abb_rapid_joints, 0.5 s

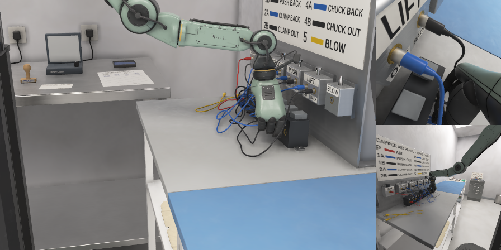R joints 12 32 51 -8 -78 91, 689 -121 34, 17 46 -87, -12 -87 -48, 0, tips 20 44 128, 24 67 131, 8 54 75, -14 52 67. Torso joints 840. Base. Camera 220 -1326 477, 17 93 -32, 98 -18 -1
MoveAbsJ [11.6,31.9,51.1,-8.1,-78.0,90.9], vmax, fine, tool0;
g_MoveTo 0.0;
Set_thumb [20.1,44.1,128.4];
Set_index [24.5,67.2,131.0];
Set_middle [8.4,53.7,75.2];
Set_ring [-13.6,52.3,66.9];
Set_torso [840.1];
Set_base [0.0,0.0,0.0];

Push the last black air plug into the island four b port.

MoveAbsJ [11.1,35.8,44.1,-8.3,-74.8,91.6], vmax, fine, tool0;
g_MoveTo 0.3;
Set_thumb [25.7,66.5,115.5];
Set_index [29.9,45.0,116.7];
Set_middle [8.3,53.7,75.3];
Set_ring [-13.6,52.3,67.0];
Set_base [0.1,0.0,0.0];
